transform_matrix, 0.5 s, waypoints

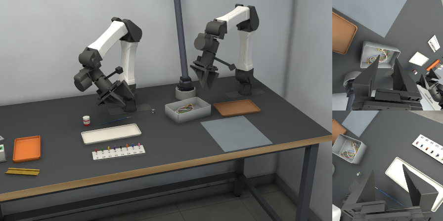R 260 -347 943, 39 54 -74, 74 -66 -9, 75. L 274 2 961, 11 -34 -93, 36 -86 36, 40. Camera 1885 -661 1673, -87 26 -43, 29 96 -2
right matrix: 0.543 0.744 0.389 0.260 0.517 -0.662 0.543 -0.347 0.661 -0.094 -0.744 0.943; gripper: 0.075
left matrix: 0.925 0.363 0.111 0.274 0.378 -0.860 -0.343 0.002 -0.030 0.360 -0.933 0.961; gripper: 0.040

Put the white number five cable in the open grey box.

done
